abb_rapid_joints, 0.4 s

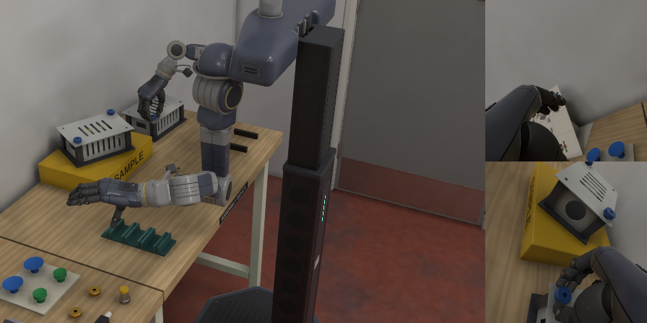R joints 56 51 -80 90 73 -68 -38, 483 -152 955, -1 -1 -100, 45 90 -1, 18, tips 15 32 123, 24 64 125, 6 65 125, -10 40 63, -21 39 56. L joints 73 4 25 116 72 -87 -59, 261 518 1077, 61 21 -77, -72 -26 -64, 96, tips 15 12 123, 21 -106 124, 4 -106 125, -13 -107 122, -28 -104 102. Torso joints 680. Base. Camera -512 1531 2009, 31 -79 -54, -92 -39 4
T_ROB_R: MoveAbsJ [55.8,51.2,-80.2,90.4,72.7,-68.3,-37.9], vmax, fine, tool0;
T_ROB_R: g_MoveTo 17.8;
T_ROB_R: Set_thumb [14.9,31.7,123.4];
T_ROB_R: Set_index [24.0,63.8,125.4];
T_ROB_R: Set_middle [6.4,65.3,124.9];
T_ROB_R: Set_ring [-9.8,39.9,62.7];
T_ROB_R: Set_little [-21.1,39.4,56.4];
T_ROB_L: MoveAbsJ [73.3,3.8,25.1,115.5,71.8,-87.4,-59.3], vmax, fine, tool0;
T_ROB_L: g_MoveTo 96.0;
T_ROB_L: Set_thumb [15.0,12.0,123.1];
T_ROB_L: Set_index [21.1,-105.6,124.2];
T_ROB_L: Set_middle [4.0,-106.2,125.3];
T_ROB_L: Set_ring [-12.6,-106.9,121.5];
T_ROB_L: Set_little [-28.1,-104.4,102.2];
Set_torso [680.1];
Set_base [0.0,0.0,0.0];

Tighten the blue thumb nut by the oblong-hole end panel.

T_ROB_R: MoveAbsJ [57.9,37.8,-83.4,106.3,25.9,-72.8,21.9], vmax, fine, tool0;
T_ROB_R: g_MoveTo 2.1;
T_ROB_R: Set_thumb [16.9,44.5,119.3];
T_ROB_R: Set_index [23.0,56.8,123.4];
T_ROB_R: Set_middle [5.4,57.8,121.7];
T_ROB_R: Set_ring [-9.7,39.8,58.6];
T_ROB_R: Set_little [-20.8,40.0,53.1];
T_ROB_L: MoveAbsJ [73.2,3.8,25.1,115.5,71.8,-87.4,-59.3], vmax, fine, tool0;
Set_base [-0.1,0.0,0.0];
